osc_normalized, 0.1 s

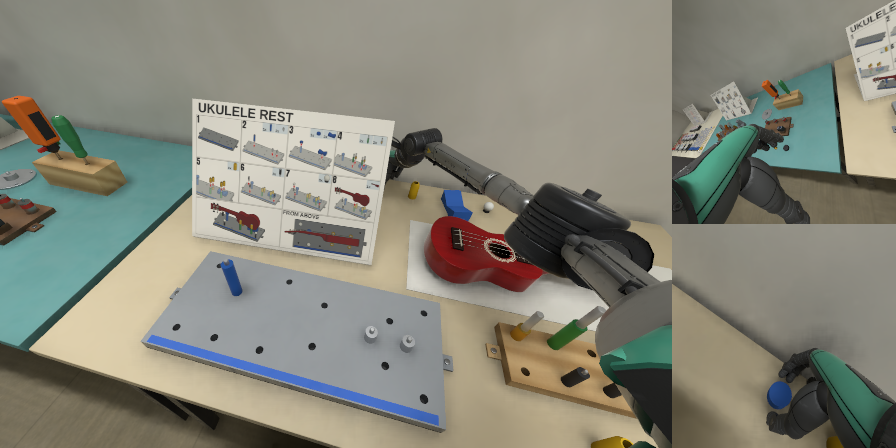R 718 -390 19, 9 24 -97, 92 -38 -1, 51, tips 15 14 124, 23 80 126, 7 80 125, -10 40 66, -21 39 59. L 448 419 325, 0 -1 -100, -100 0 0, 96, tips 15 12 123, 21 -106 124, 4 -106 125, -13 -107 122, -28 -104 102. Base. Head -20 36. Camera 140 -30 472, 68 -28 -68, -34 -94 5

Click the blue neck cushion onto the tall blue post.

[-0.001, 0.000, -0.005, 0.000, 0.000, 0.000, 0.11, 0.000, 0.006, 0.000, 0.000, -0.010, 0.000, 0.000, -0.009, 0.000, 0.000, 0.000, 0.000, 0.000, 0.000, 0.000, 0.000, 0.000, 0.000, 0.000, 0.000, 0.000, -1.00, 0.000, 0.000, 0.000, 0.000, 0.000, 0.000, 0.000, 0.000, 0.000, 0.000, 0.000, 0.000, 0.000, 0.000, 0.000, 0.000, 0.000, 0.000, 0.000, 0.000]
